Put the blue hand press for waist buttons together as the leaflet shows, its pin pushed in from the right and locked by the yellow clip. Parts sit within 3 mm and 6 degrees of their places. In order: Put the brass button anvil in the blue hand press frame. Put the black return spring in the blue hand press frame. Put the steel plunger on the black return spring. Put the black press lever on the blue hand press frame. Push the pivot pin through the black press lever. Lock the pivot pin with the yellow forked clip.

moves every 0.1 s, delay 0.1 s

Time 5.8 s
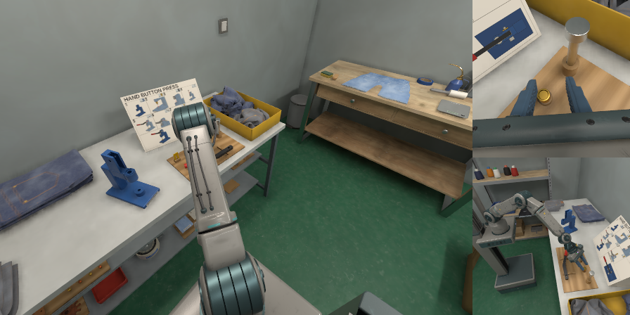C544 R456667473501568573600500499040e465577358 E450543

R468500489500496500500 B504500479
R470501489500496500500 B503500480
R471501489500495500500 B503500481
R475499489500496500500 B503500482
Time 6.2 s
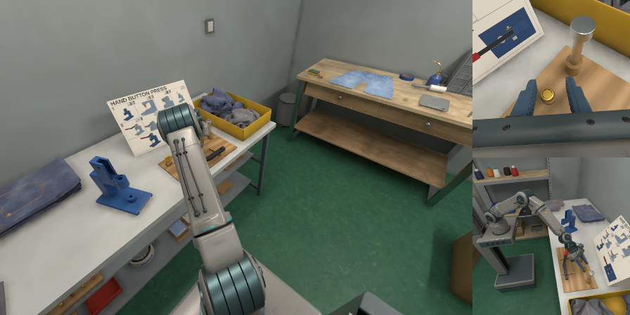C544 R444667469497568573600500504040e458576355 E450543

R476499490500496500500 B503500483
R477500491500496500500 B502500486
R479500491500497500500 B502500487
R480500491500497500500 B502500490
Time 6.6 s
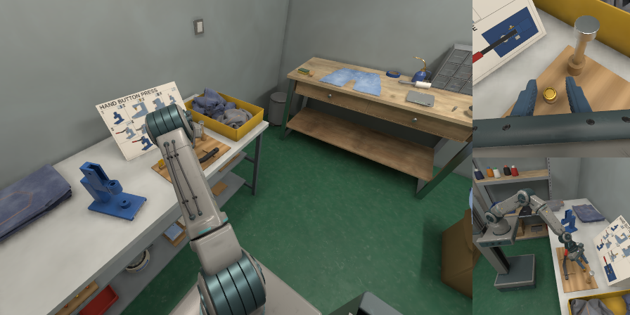C544 R433667464492568573599500511040e452575352 E450543

R483500492 B501500491
R486500494500498500500 B501500494
R489499495500498500500 B501500495
R490500496
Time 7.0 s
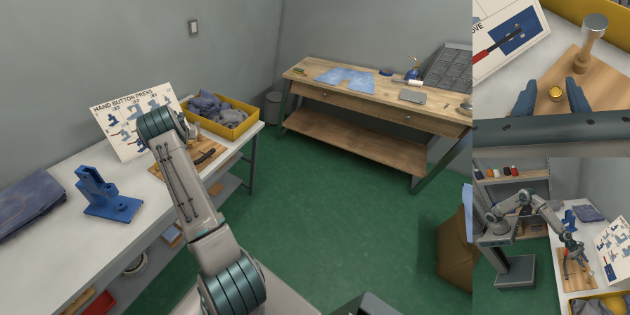C544 R427667461490568573599500514040e448575350 E450543

R492500496499499500500
R495500497500499500500
R496499499500499500500
hold
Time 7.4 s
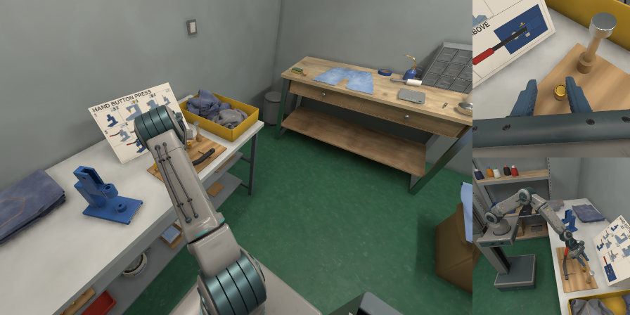C544 R425667460489568573599500515040e448574349 E450543

hold
hold
hold
E502500
E519500
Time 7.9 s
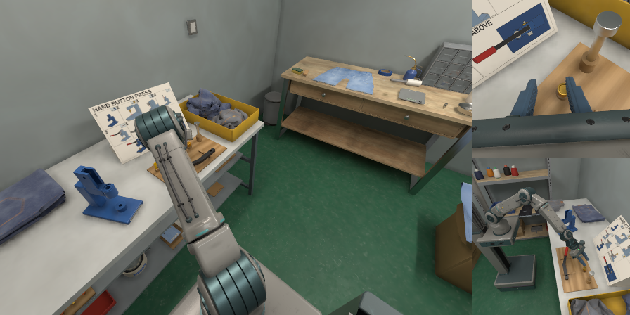C544 R424667460489568572599500515040e448575349 E450543

E548500
E581500
E603500
E605500
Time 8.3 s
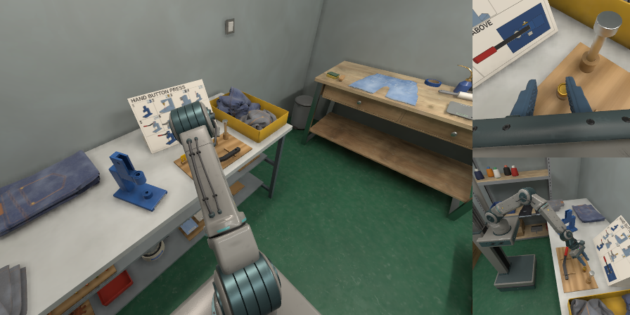C544 R473667469504568573600500495040e474575356 E461543

E586500
E554500
hold
hold
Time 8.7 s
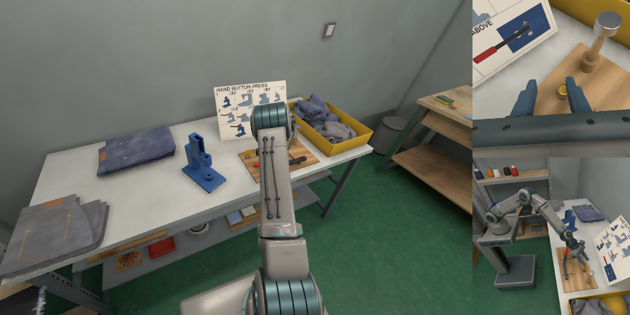C544 R559667462529568567592500461040e520575355 E481543

hold
hold
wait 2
R502498498500497500500
R503497495500494500500
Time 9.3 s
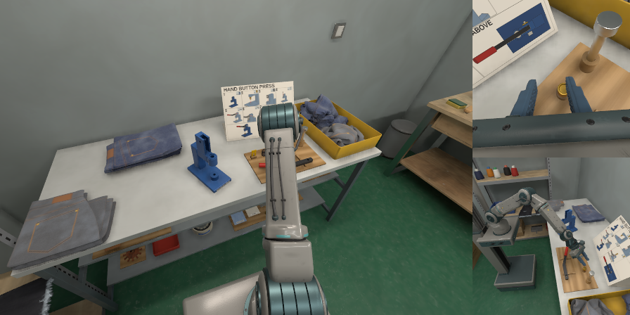C544 R561667461529568567592500460040e522575355 E482543

R506494492500491500500
R506493490500488500500
R509492489500486500500
R508493488500485500500
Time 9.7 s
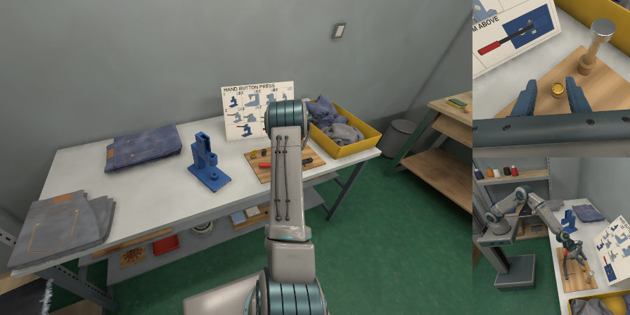C544 R564664457518568571597500476040e528569351 E482543

R508495489500487501500
R505499492499488501500e525495492
R504505497499489500500e522503498
R502511502500488500500
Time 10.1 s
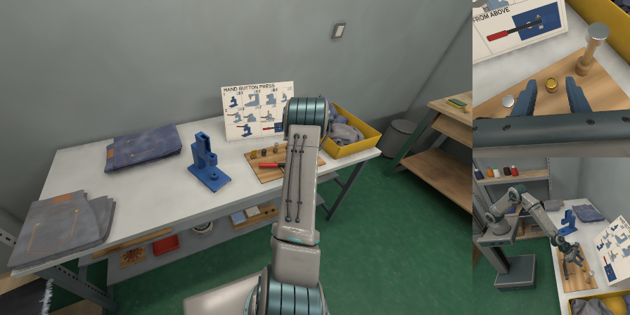C544 R566663454506568573600500492040e535567349 E482543

R499513504500489500500
R499512504500490500500
R498508504500493500500
R499506502500495500500
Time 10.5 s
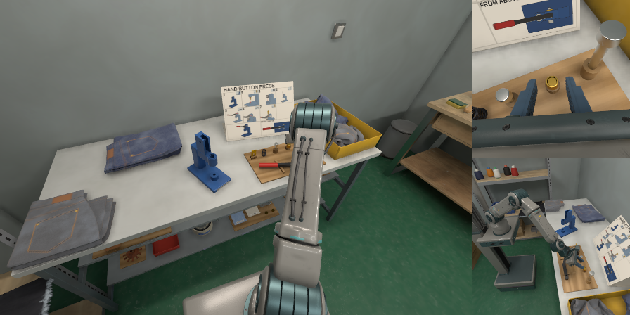C544 R566668455495568573600500507040e541571350 E482543

hold
R501501500
hold
hold
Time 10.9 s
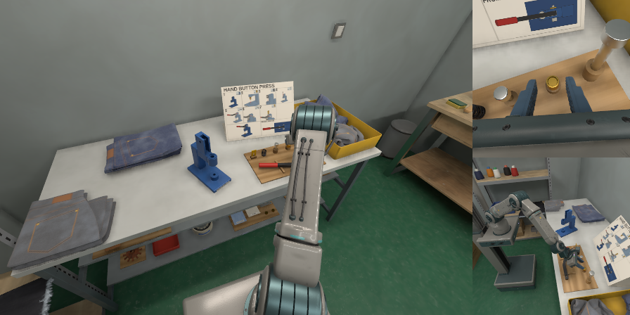C544 R566669456493568573600500510040e542573351 E482543

R500506504
R500513507500499501497
R500519509
R500519509501500500500
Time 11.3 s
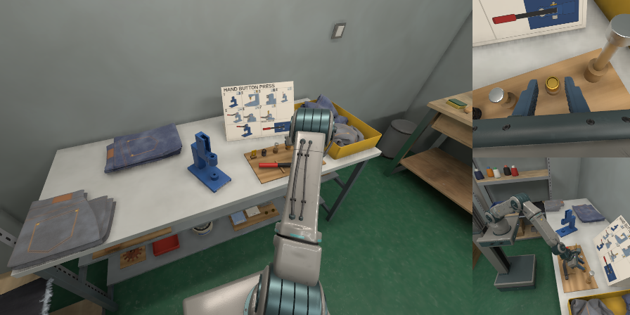C544 R566673458492568572599501510037e542576352 E482543

R499516508
R499512506
R500506504
R500502501500500500497
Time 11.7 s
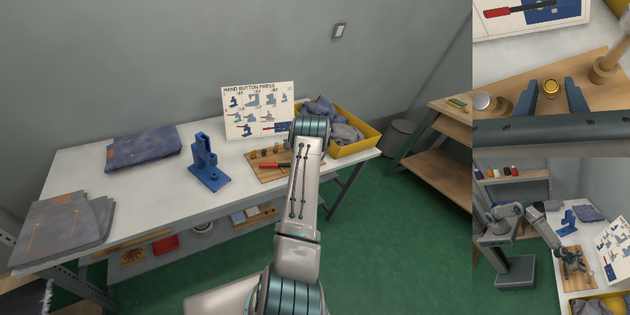C544 R566679461492568573599500510037e543583355 E482543

R500500500500500500497
hold
R500500500500500500475
hold
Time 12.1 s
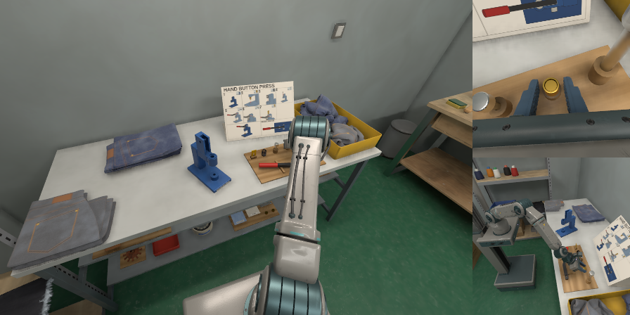C544 R566679461492568573599500510022e543584356 E482543

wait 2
R500498500
R500491500
R499482499
R496474496500498500500
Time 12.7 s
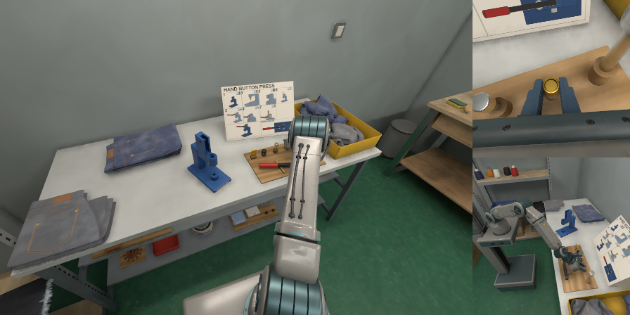C544 R566678461492568573599500510022e543583355 E482543

R492472491500495500500
R483476480500492500500
R474483469500490500500
R466490461500488500500
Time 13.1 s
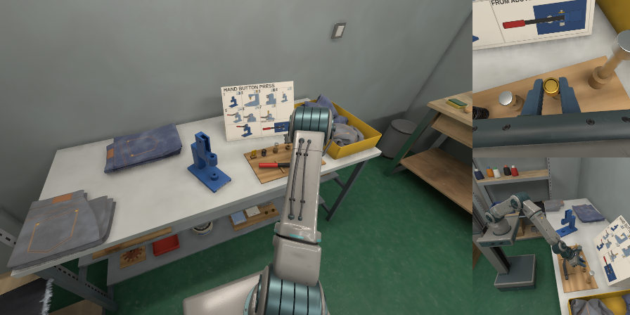C544 R561667455487568572598500518022e541570349 E482543

R463494458500487500500
R462498456499487501500
R461499456499487501500
R460500458500486500500
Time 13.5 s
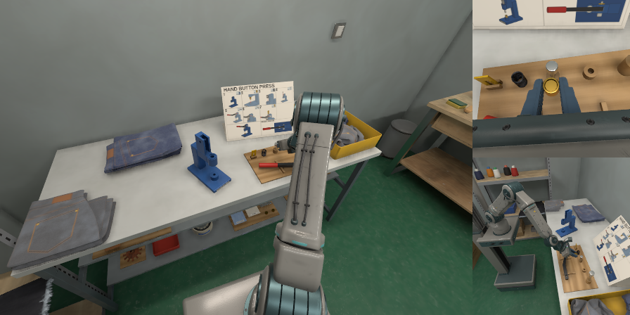C544 R548665440476568570594500533022e539561343 E482543

R458501460500486500500
R455501462500487500500
R453501464499487500500e492486489
R451501467499486500500e491489491
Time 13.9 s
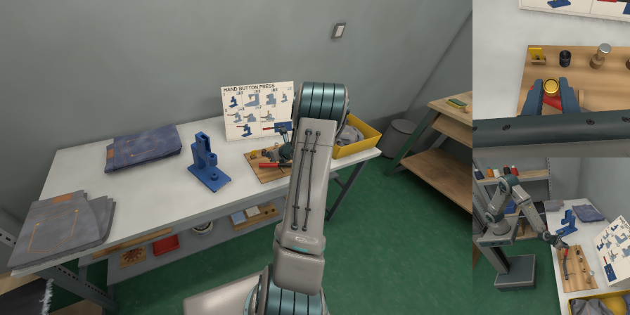C544 R531665424464568564587500549022e535553338 E482543

R451501470500486501500
R449500473500487501500
R447500476500487500500
R446501479500487500500
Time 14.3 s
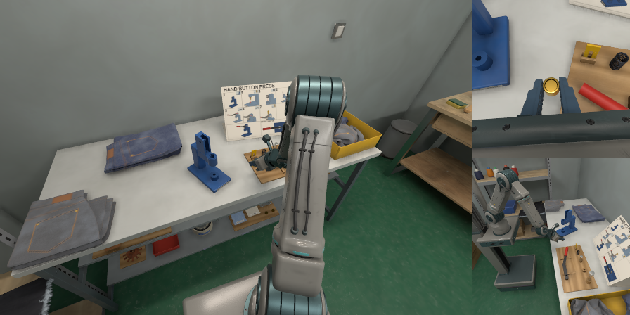C544 R511665411452568556576500565022e531549335 E482543

R446502482499487500500
R447504487499487500500
R451505490500488500500
R458507495500490500500
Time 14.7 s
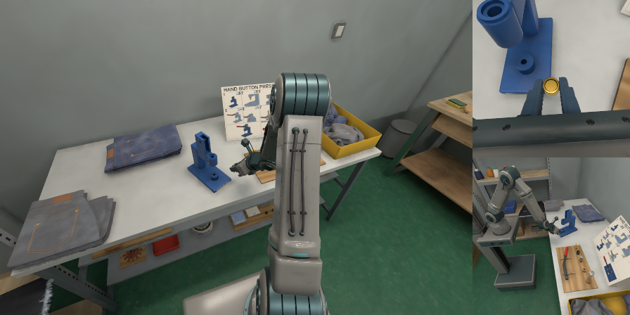C544 R489666404443568546563500578022e523548335 E482543

R466507500500492500500
R476507503500494500500
R485506503500496501500
R494503502
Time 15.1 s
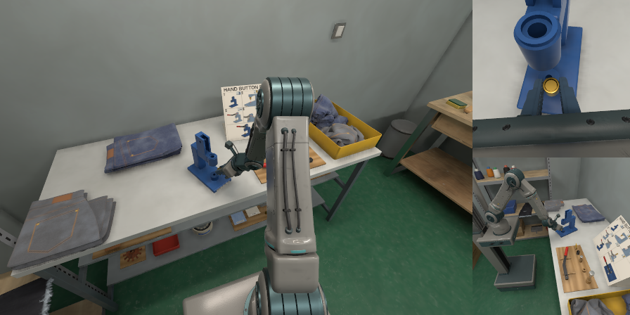C544 R473669403438568538552500585022e518552339 E482543

hold
hold
R500499500
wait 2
R499500500
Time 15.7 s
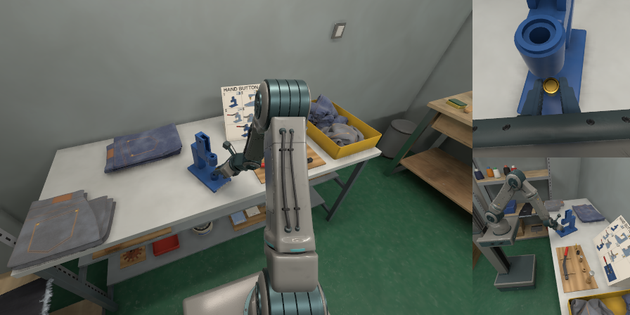C544 R472669403437568537551501586022e517553339 E482543

R497501501
R495501502
R494501503
R495501502500500499500
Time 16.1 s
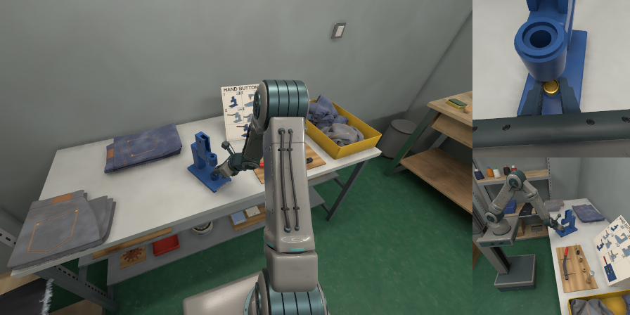C544 R470670404437568537551501586022e517553340 E482543

R495502502
R495502502
R496503502
R497504501
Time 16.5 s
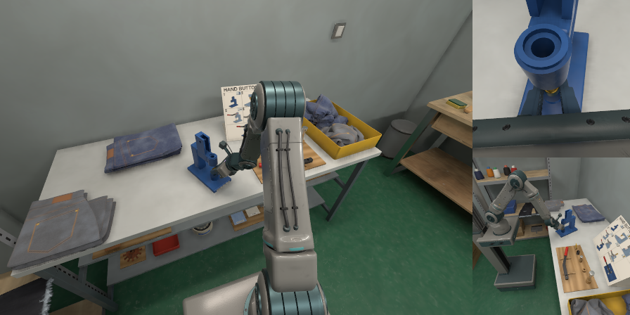C544 R468671405437568537551500586022e515554341 E482543

R499505501
R499505500
R500505500
R500505500
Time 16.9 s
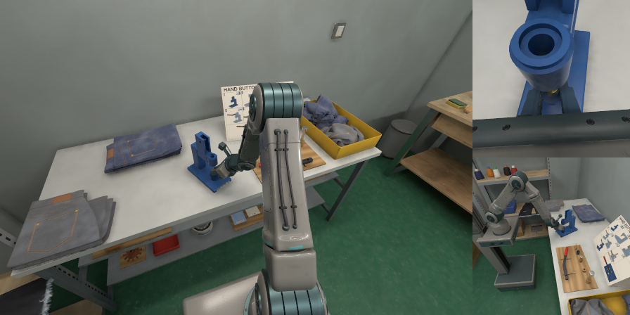C544 R468673405437568537551500586022e515556342 E482543

R500506500
R500506500
R500505499
hold
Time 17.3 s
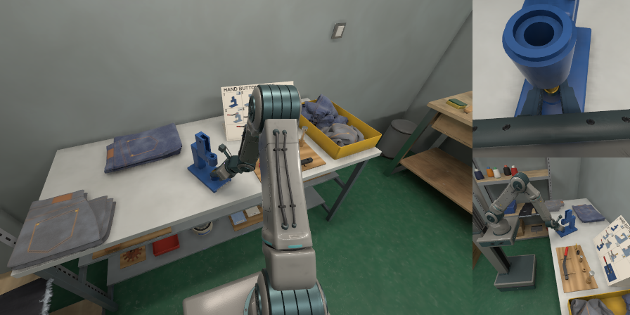C544 R468676405437568537551500586022e515558343 E482543

hold
hold
R500501500500499500510
hold
hold
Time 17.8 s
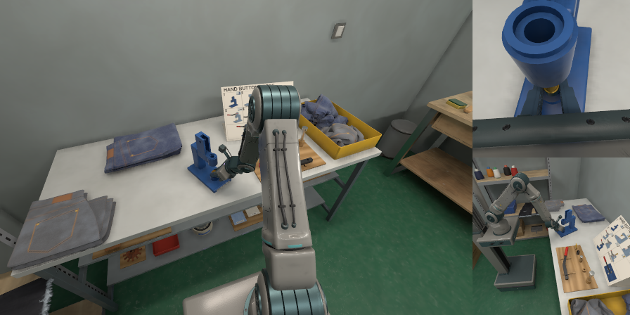C544 R468676405437568537551500586022e515558344 E482543

hold
R501499500
R505494497
R511488494
R517482491500501500500
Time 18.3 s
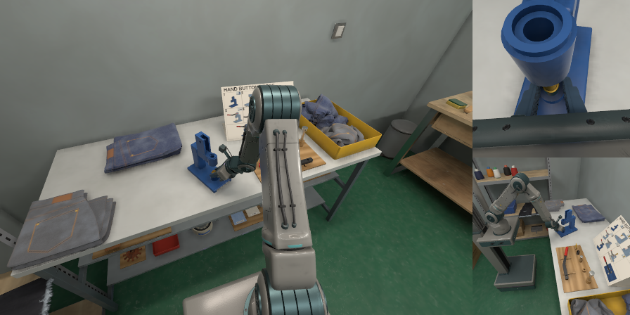C544 R468675405437568537551500586032e515557343 E482543

R522479490499503500500
R529479497498506499500
R536482507498509498504
R542488519497512498500
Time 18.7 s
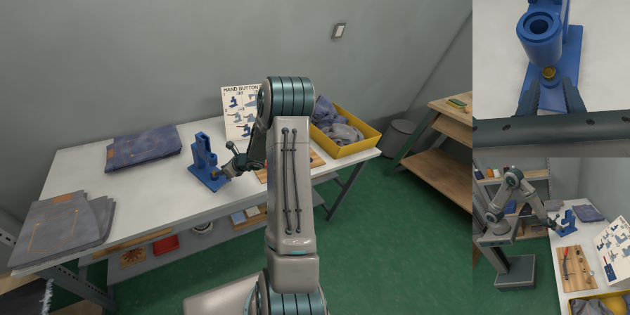C544 R479666403440569540556501583033e520548335 E482543

R545493527497513497500
R546496533497514497500
R545498535497514497504
R544498535497514497500
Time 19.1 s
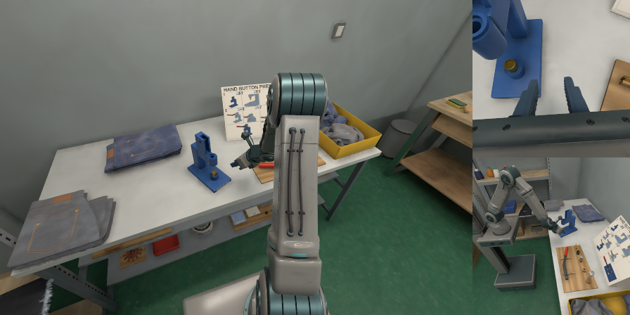C544 R498663414451573547570502571040e524549335 E482543

R545498535497514497500
R545498534497514497500
R544498534497514497500
R541501533497514497500
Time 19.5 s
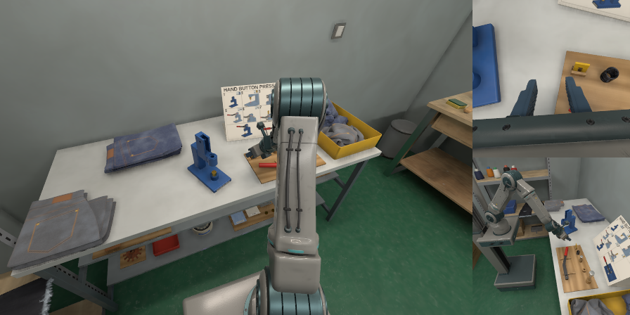C544 R514663426462577551582502558040e525552338 E482543

R538505532497513497503
R529512528498511498500
R519516522498509498500
R510516514499507498500
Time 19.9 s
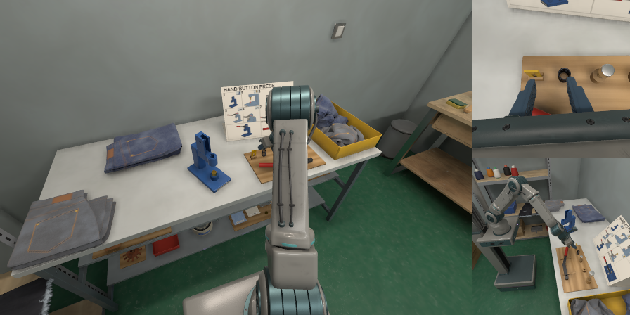C544 R530666440475581553591501541043e523562347 E482543

R504513508499504499500
R501508504500502499500
hold
hold
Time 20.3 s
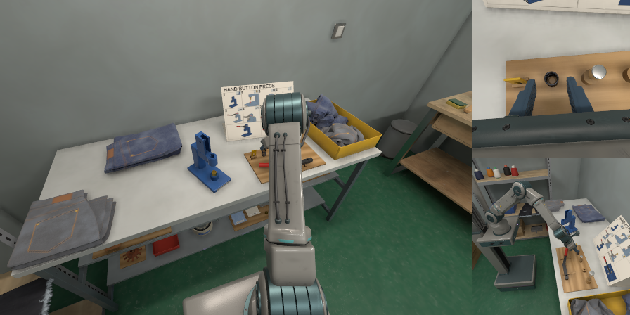C544 R532670443479582553593500536043e522565349 E482543

hold
hold
hold
R499507502
R498515504500500500497
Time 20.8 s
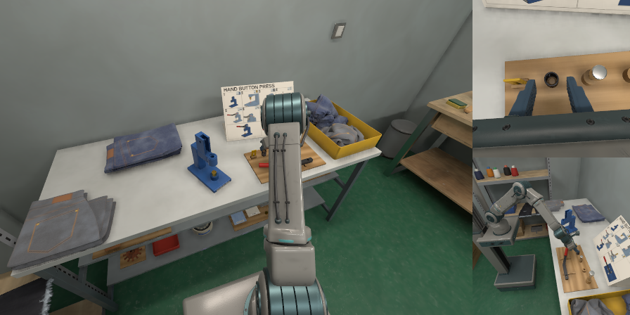C544 R532670443479582554593500536043e522565349 E482543

R498521506
R498521507
R498517505
R498513504
